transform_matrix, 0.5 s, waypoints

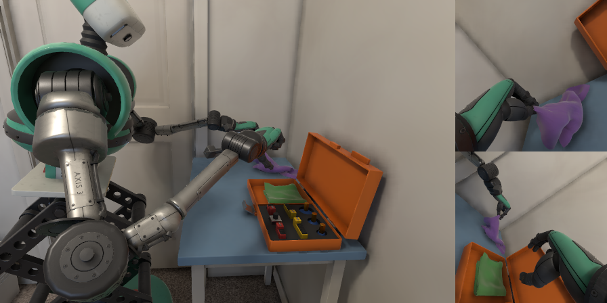R 523 -137 940, 63 31 -72, 39 68 63, 55, tips 15 12 124, 23 82 125, 6 82 126, -10 40 66, -21 39 59. L 638 201 873, 56 -1 -83, -83 1 -56, 0, tips 15 -42 125, 24 -51 126, 6 -48 126, -10 -43 56, -22 -42 51. Base. Camera 187 -756 1175, 29 90 -31, 95 -30 3
right matrix: -0.678 0.387 0.625 0.523 0.669 0.676 0.308 -0.137 -0.304 0.627 -0.717 0.940; gripper: 0.055; thumb: 0.015 0.012 0.124; index: 0.023 0.082 0.125; middle: 0.006 0.082 0.126; ring: -0.010 0.040 0.066; little: -0.021 0.039 0.059
left matrix: -0.014 -0.829 0.559 0.638 -1.000 0.007 -0.015 0.201 0.008 -0.559 -0.829 0.873; gripper: 0.000; thumb: 0.015 -0.042 0.125; index: 0.024 -0.051 0.126; middle: 0.006 -0.048 0.126; ring: -0.010 -0.043 0.056; little: -0.022 -0.042 0.051
base: 0.000 0.000 0.000

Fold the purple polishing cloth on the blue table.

right middle: 0.006 0.081 0.125; little: -0.021 0.039 0.060
left matrix: -0.060 -0.853 0.519 0.624 -0.996 0.018 -0.085 0.188 0.063 -0.522 -0.851 0.915; thumb: 0.016 -0.056 0.121; index: 0.022 -0.044 0.124; middle: 0.006 -0.042 0.123; little: -0.021 -0.041 0.051
